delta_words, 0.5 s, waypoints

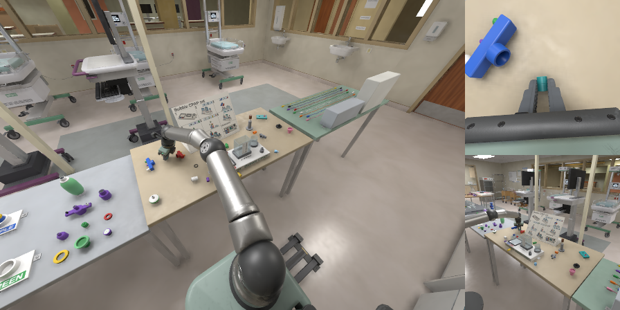R -418 688 692, -37 92 9, 24 0 97, 15. Base. Camera 705, 0 69 72, 100 0 0

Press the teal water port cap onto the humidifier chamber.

R right 61 up 26 near 46 ccw 18 tipright 1 close 14
